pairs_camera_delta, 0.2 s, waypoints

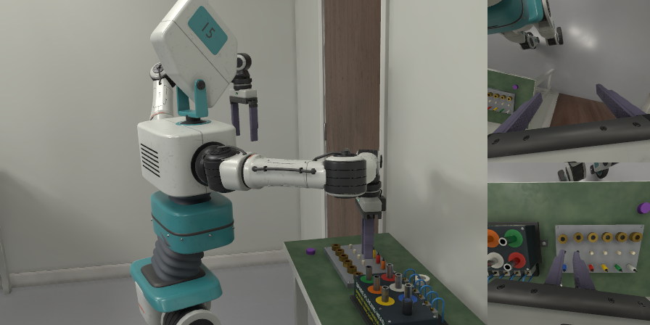R 342 248 1346, 5 97 22, 6 -22 97, 20. L 5 -99 1757, 5 97 23, -45 -18 87, 128. Base. Camera 652, -5 -97 -23

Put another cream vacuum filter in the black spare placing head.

R: position x=+4 y=+7 z=+45 rotation rx=+0.4 ry=+0.0 rz=-0.3 | L: position x=+0 y=+0 z=+0 | base forward=+0 left=+0 turn_left=+0.0
